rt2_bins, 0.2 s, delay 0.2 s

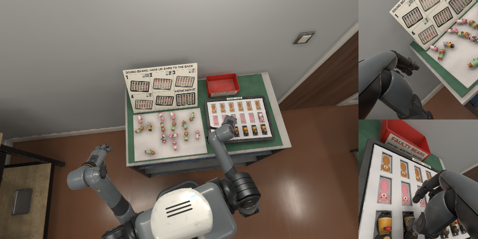R 376 -415 977, -5 -8 -100, 65 -76 3, 17, tips 17 23 123, 26 69 125, 6 44 75, -13 40 67. L 419 249 1111, 0 -1 -100, -89 45 0, 96, tips 17 13 122, 29 -106 123, 6 -107 125, -18 -107 121. Base. Camera 129 -19 2093, 33 -13 -93, -39 -92 -1

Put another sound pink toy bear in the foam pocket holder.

0 132 150 127 130 127 171 208 128 128 128 128 128 128 128 128 128 128 128 128 128 128 128 128 128 128 0 128 128 128 128 128 128 128 128 128 128 128 128 128 128 128
